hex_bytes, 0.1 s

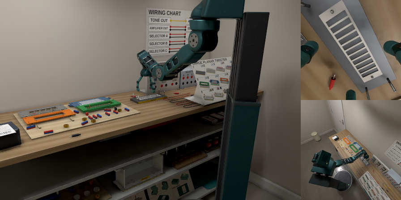R -11 427 1662, 2 100 -1, -40 0 -92, 113, tips 0 -64 155, 56 32 155, -56 32 155. Base. Camera 503, 1 29 96, 100 -2 0

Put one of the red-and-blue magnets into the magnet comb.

8008008008008008000008007EB7F981180C7FB7EE8067FB800800800
